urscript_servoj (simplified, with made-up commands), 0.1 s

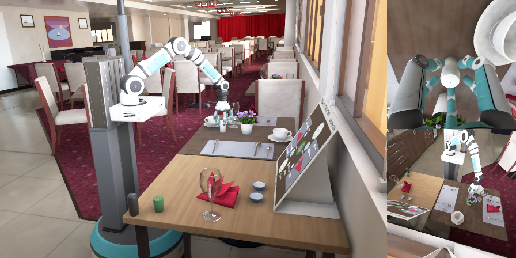R joints -45 50 86 0 43 3, 490 425 68, 0 0 -100, 75 67 0, 54, tips 0 -35 146, 33 -11 146, 21 28 146, -20 28 146, -34 -11 146. Torso joints 674. Base. Camera 885 -1552 659, -28 91 -30, 96 28 -4
servoj([-0.7796, 0.8736, 1.5091, -0.0052, 0.7576, 0.0555])
rq_move(168)
set_thumb([0.000, -0.035, 0.146])
set_index([0.033, -0.011, 0.146])
set_middle([0.021, 0.028, 0.146])
set_ring([-0.020, 0.028, 0.146])
set_little([-0.034, -0.011, 0.146])
set_torso([0.674])
set_base([0.000, 0.000, 0.0000])

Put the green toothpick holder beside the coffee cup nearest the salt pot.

servoj([-0.7790, 0.8529, 1.5177, -0.0051, 0.7694, 0.0549])
rq_move(164)
set_thumb([0.000, -0.037, 0.146])
set_index([0.035, -0.012, 0.146])
set_middle([0.022, 0.030, 0.146])
set_ring([-0.021, 0.030, 0.146])
set_base([0.000, 0.000, -0.0001])
